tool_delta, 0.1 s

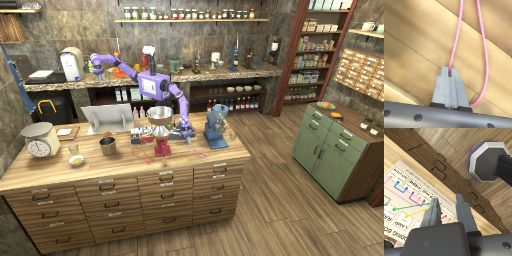R -872 743 2041, 6 100 -3, 39 0 92, 27. L -9 1112 1531, 21 94 -27, -79 0 -61, 3. Base. Camera 1128, 1 53 85, 100 -1 0

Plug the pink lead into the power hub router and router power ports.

R499499500 L503499493500500500497 B500500500
